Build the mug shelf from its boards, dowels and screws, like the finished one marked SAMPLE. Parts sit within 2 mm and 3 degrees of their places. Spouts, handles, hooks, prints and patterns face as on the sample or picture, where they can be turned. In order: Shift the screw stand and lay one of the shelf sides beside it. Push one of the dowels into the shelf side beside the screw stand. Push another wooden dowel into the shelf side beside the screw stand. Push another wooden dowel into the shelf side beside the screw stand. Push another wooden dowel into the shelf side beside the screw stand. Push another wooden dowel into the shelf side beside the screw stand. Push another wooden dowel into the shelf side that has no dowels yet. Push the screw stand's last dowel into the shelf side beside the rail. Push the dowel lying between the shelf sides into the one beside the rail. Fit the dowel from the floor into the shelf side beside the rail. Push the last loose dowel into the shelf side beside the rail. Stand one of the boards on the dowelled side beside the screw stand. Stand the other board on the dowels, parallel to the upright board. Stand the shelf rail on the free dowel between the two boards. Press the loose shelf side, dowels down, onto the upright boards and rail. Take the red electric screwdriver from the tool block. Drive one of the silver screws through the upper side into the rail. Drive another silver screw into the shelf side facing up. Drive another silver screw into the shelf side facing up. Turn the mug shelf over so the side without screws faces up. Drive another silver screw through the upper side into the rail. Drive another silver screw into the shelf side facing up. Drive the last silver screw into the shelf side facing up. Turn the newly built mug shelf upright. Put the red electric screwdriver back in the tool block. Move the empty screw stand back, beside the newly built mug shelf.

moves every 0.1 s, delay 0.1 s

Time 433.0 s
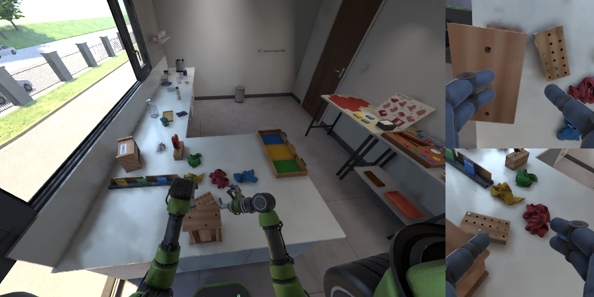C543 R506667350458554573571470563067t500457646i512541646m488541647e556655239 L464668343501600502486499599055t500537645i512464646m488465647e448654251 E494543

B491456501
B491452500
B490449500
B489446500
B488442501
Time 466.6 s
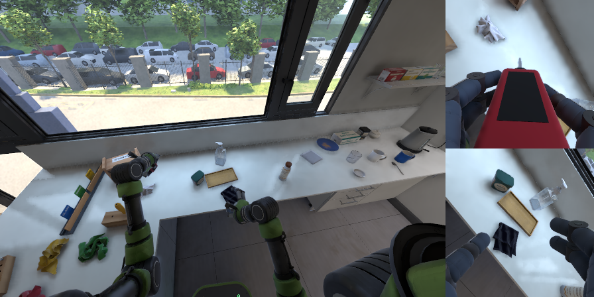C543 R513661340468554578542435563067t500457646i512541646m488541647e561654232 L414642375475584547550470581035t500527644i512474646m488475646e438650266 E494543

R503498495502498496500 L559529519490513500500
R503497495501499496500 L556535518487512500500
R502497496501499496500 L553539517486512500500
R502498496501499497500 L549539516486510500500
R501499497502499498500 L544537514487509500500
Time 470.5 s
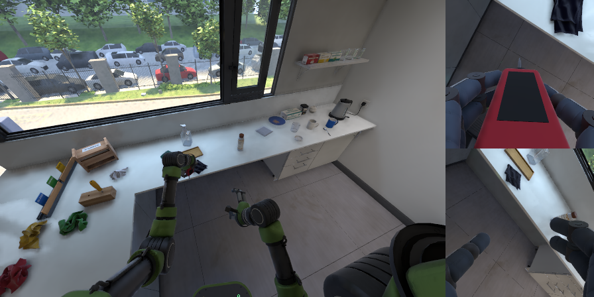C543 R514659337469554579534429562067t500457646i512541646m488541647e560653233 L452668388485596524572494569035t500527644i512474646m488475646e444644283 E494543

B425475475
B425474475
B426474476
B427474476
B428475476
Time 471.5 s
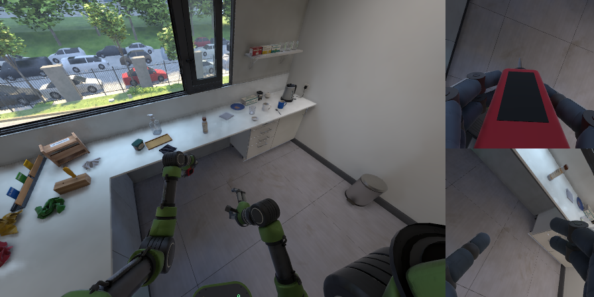C543 R514659338469554579534429562067t500457646i512541646m488541647e559653234 L452668388484596524572494569035t500527644i512474646m488475646e444644284 E494543

B444481482
B448482483
B452483484
B458484486
B462486488
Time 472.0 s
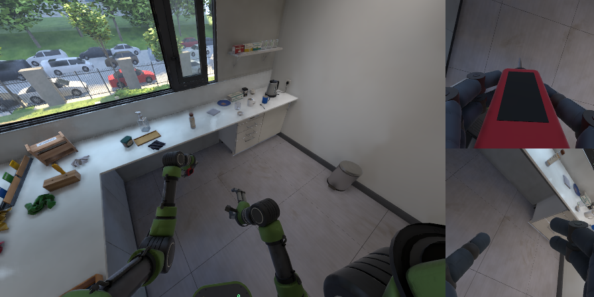C543 R514659338469554579534429562067t500457646i512541646m488541647e560653233 L452668388484596524572494569035t500527644i512474646m488475646e445644283 E494543

B467488489
B472490490
B478492492
B484494495
B489497497
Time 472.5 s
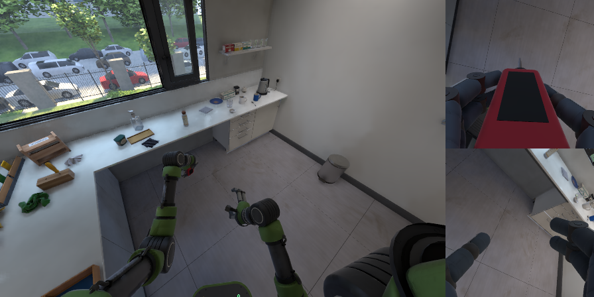C543 R514659338469554579534429562067t500457646i512541646m488541647e560653232 L452668389484596524572494569035t500527644i512474646m488475646e446644282 E494543

hold
B498500499
B497502499
B494505498
B490508498
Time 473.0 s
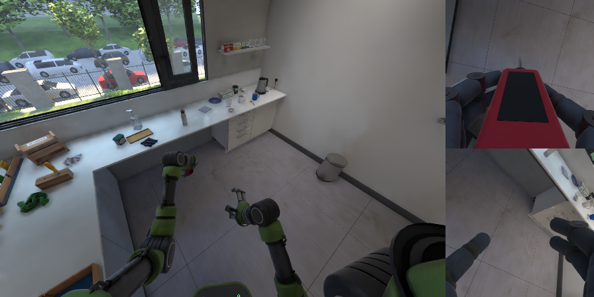C543 R514660337470554578534429562067t500457646i512541646m488541647e561653230 L452669388485596524572494569035t500527644i512474646m488475646e447644280 E494543

B487510497
B484513496
B482516495
B479518495
B476520495
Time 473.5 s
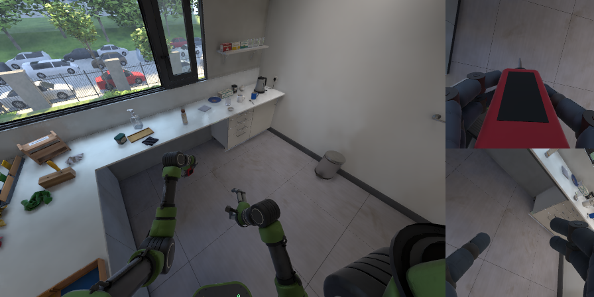C543 R514659337469554579534429562067t500457646i512541646m488541647e562653231 L452668388484596524572494569035t500527644i512474646m488475646e447644281 E494543

B474522494
B471524493
B468526492
B465529492
B463531491
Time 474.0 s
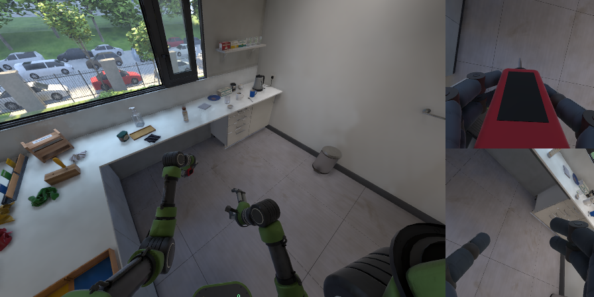C543 R514660337469554579534429562067t500457646i512541646m488541647e562653231 L452669387484596524572494569035t500527644i512474646m488475646e447644281 E494543

B461533490
B459535490
B457537489
B454539489
B452540488
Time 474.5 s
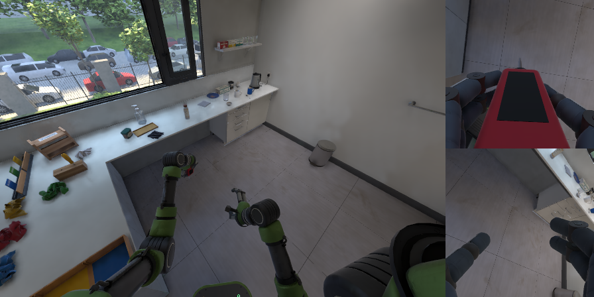C543 R514660337469554579534429562067t500457646i512541646m488541647e563653232 L452669388485596524572494569035t500527644i512474646m488475646e448644282 E494543

B450542488
B449543487
Lt500466485i500531487m500531487 B447545487
B446546487
B444548487
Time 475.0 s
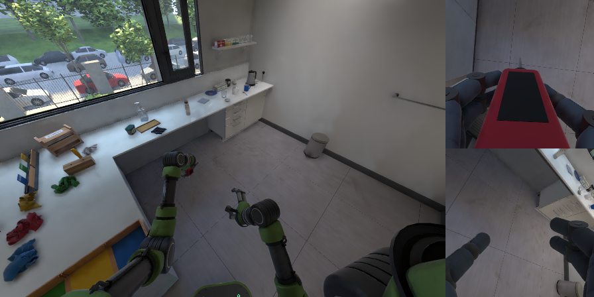C543 R514660337469554579534429562067t500457646i512541646m488541647e563653233 L452668388484596524572494569035t500527644i512474646m488475646e448644283 E494543

B443548486
B442549486
B441550485
B440551485
B440552485
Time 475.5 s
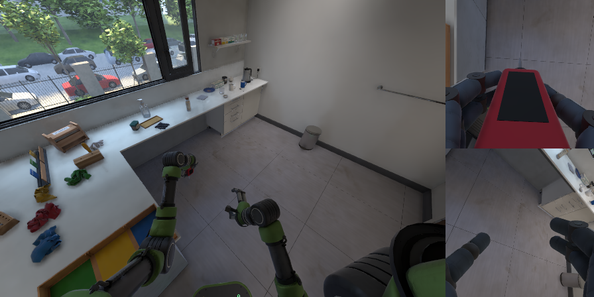C543 R514660337469554579534429562067t500457646i512541646m488541647e563653233 L452668388484596524572494569035t500527644i512474646m488475646e448644283 E494543

B439552485
B438553485
B438552485
B438553485
B438553485
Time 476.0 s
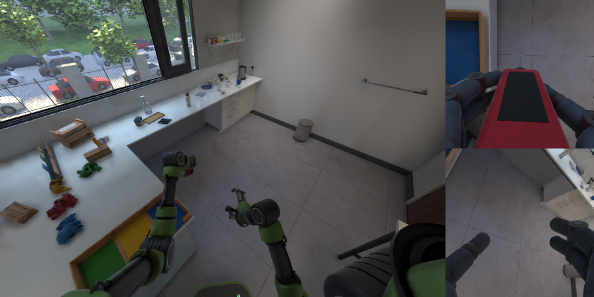C543 R514659338470554579534429562067t500457646i512541646m488541647e564653234 L452668388485596524572494569035t500527644i512474646m488475646e449644284 E494543

B438553485
B439552485
B439552485
B439552485
B440551485
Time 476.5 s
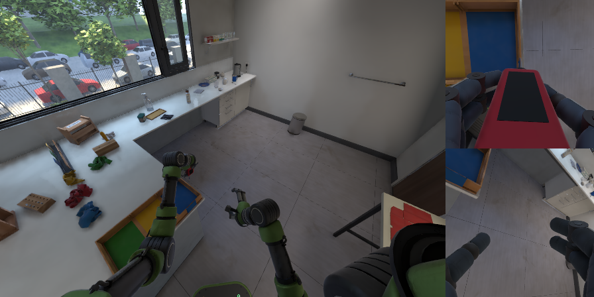C543 R514660338470554579534429562067t500457646i512541646m488541647e564653234 L452669388485596524572494569035t500527644i512474646m488475646e449644284 E494543

B441550485
B442549486
B443548486
B445547486
B446546487
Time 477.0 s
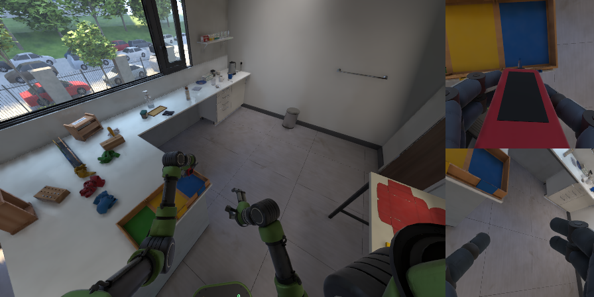C543 R514659338470554579534429562067t500457646i512541646m488541647e563653234 L452668388485596524572494569035t500527644i512474646m488475646e448644284 E494543

B447545487
B448544488
B450542488
B452540488
B455538488
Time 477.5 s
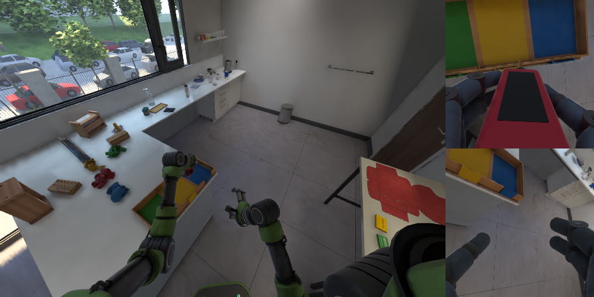C543 R514659338470554579534429562067t500457646i512541646m488541647e563653233 L452668388485596524572494569035t500527644i512474646m488475646e448644283 E494543

B457537489
B459535490
B460533491
B463531491
B465529492
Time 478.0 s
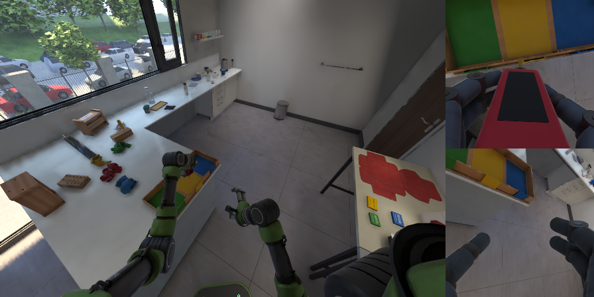C543 R514660338470554579534429562067t500457646i512541646m488541647e563653232 L452669388485596524572494569035t500527644i512474646m488475646e448644283 E494543

B468527492
B471525493
B474523493
B476520494
B479517495
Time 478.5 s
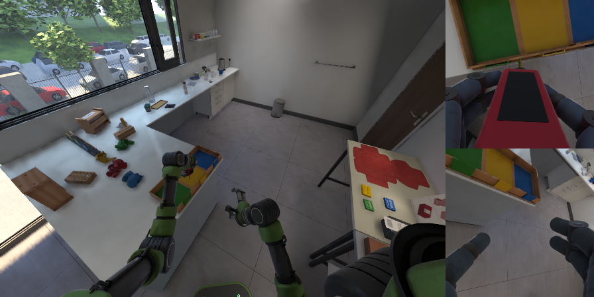C543 R514659338470554579534429562067t500457646i512541646m488541647e562653232 L452668388485596524572494569035t500527644i512474646m488475646e448644282 E494543

B482515496
B485513496
B487511497
B490508498
B493505499
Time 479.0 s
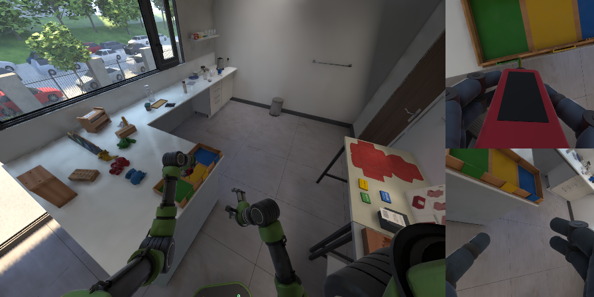C543 R514659338470554579534429562067t500457646i512541646m488541647e562653231 L452668388485596524572494569035t500527644i512474646m488475646e447644282 E494543

B497503499
B498503498
B494506494
B488513488
B481522482
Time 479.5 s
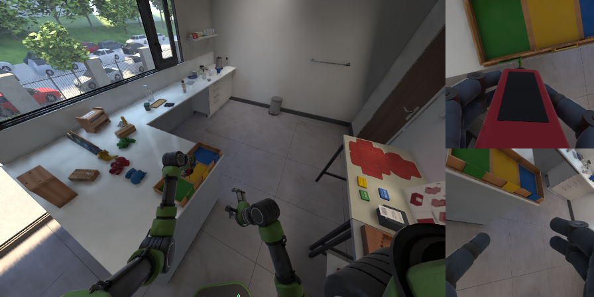C543 R514660337469554578534429562067t500457646i512541646m488541647e561653229 L452669387484596524572495569035t500527644i512474646m488475646e446644280 E494543

B475530476
B469536471
B465542466
B462547462
B459551459
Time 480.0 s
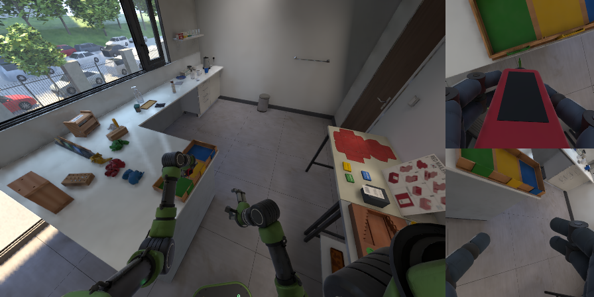C543 R514659337469554579534429562067t500457646i512541646m488541647e563653233 L452668388485596524572494569035t500527644i512474646m488475646e447645282 E494543

B456554456
B454556455
B454557454
B454557454
B455555455
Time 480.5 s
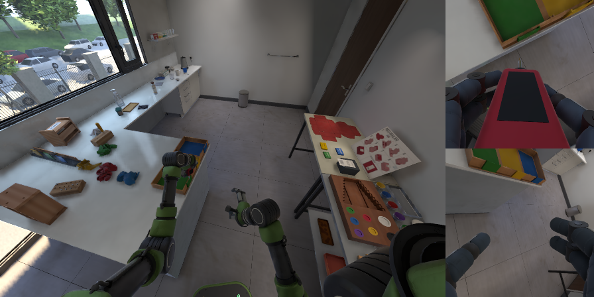C543 R514659338469554579534429562067t500457646i512541646m488541647e563653234 L452668388484596524572494569035t500527644i512474646m488475646e448644282 E494543

B457552457
B461549461
B464544464
B468538469
B473532474
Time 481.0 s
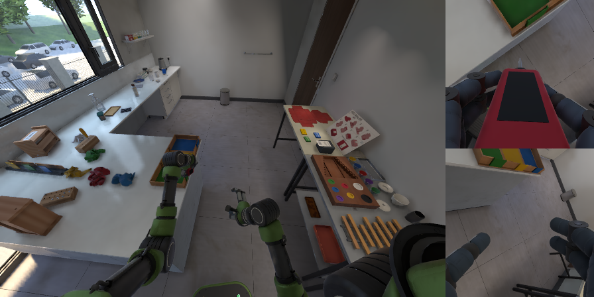C543 R514659338470554579534429562067t500457646i512541646m488541647e564653234 L453669389485596524572494569035t500527644i512474646m488475646e448644283 E494543

B479525479
B485518485
B492510492
R503501501500500500500 B496505496
B495505495
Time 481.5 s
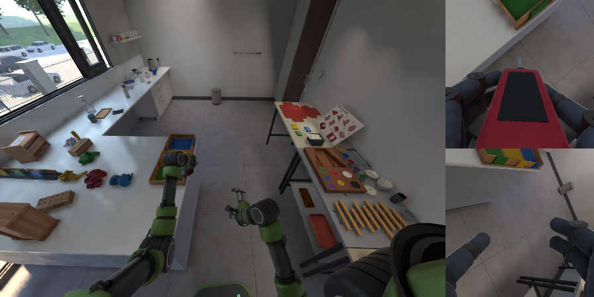C543 R514659338470554579534429562067t500457646i512541646m488541647e562653232 L453668389485596524572494569035t500527644i512474646m488475646e448644282 E494543

B489512489
B481521482
B474529476
R494496492 B469536471
B464542466
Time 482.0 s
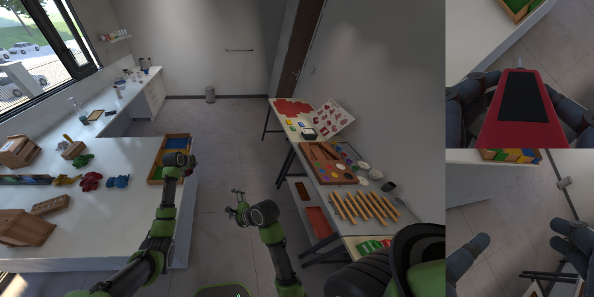C544 R513660336469554579534429562067t500457646i512541646m488541647e562653230 L451668386484596524572495569035t500527644i512474646m488475646e446644279 E494543

B460546461
B458550458
B456553456
B454555454
B453556453
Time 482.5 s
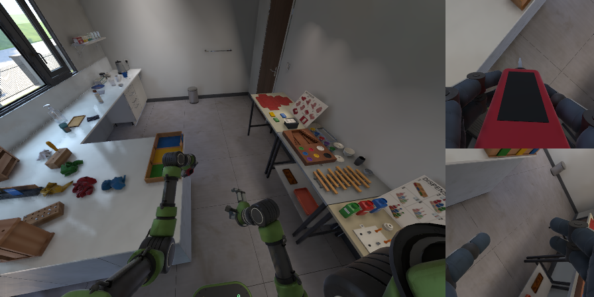C543 R514660338470554579534429562067t500457646i512541646m488541647e563653233 L452669388484596524572494569035t500527644i512474646m488475646e447644282 E494543

B453556453
B454554455
B456551457
B460548460
B463544464
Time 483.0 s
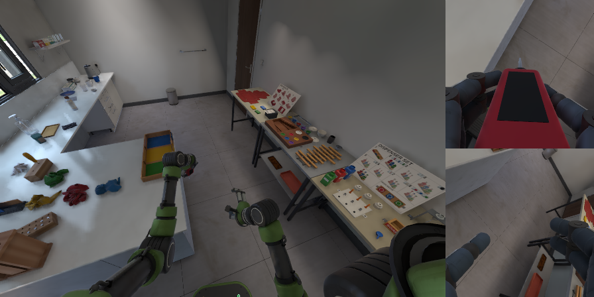C543 R514659338470554579534429561067t500457646i512541646m488541647e564653235 L453668389485596524572494569035t500527644i512474646m488475646e448644283 E494543

B468538468
B473531474
B479524479
B485516486
B492509492
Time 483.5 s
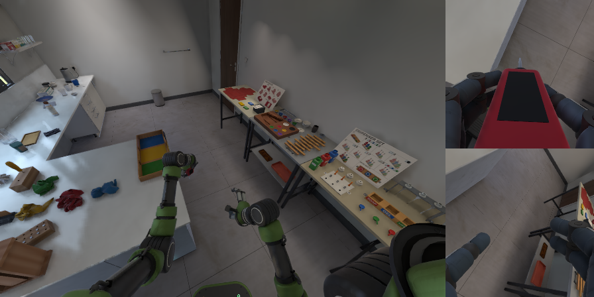C543 R514659338470554579533429561067t500457646i512541646m488541647e563653233 L453668389485596524572494569035t500527644i512474646m488475646e448644282 E494543

B497504498
B499504500
B499508500
B499514500
B498519501
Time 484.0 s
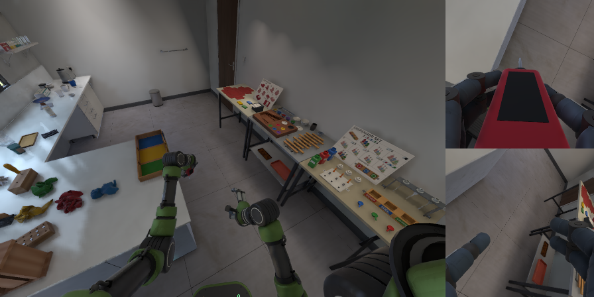C543 R513660337470554579534429562067t500457646i512541646m488541647e560653229 L452669388484596524572495569035t500527644i512474646m488475646e446644280 E494543

B497524501
B496528501
B496532501
B496536501
B495541501
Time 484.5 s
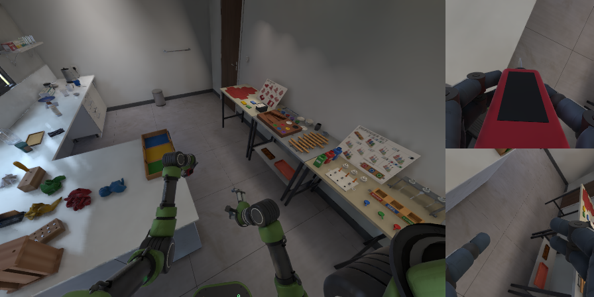C543 R514660338470554579534429562067t500457646i512541646m488541647e563653230 L452668388485596524572494569035t500527644i512474646m488475646e448644281 E494543

B495545501
B494548502
B494552502
B493556502
B493559502
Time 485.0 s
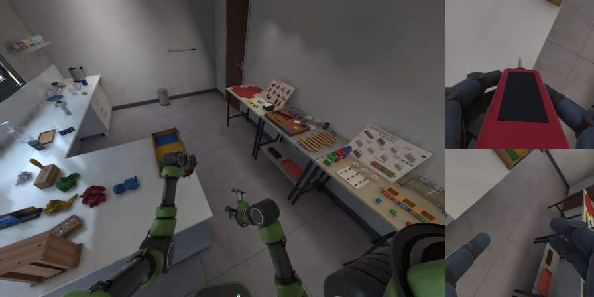C543 R514660337470554579534429562067t500457646i512541646m488541647e564653230 L452668388484596524572494569035t500527644i512474646m488475646e449644281 E494543

B492561502
B492564502
B492567502
B492569502
B492571502
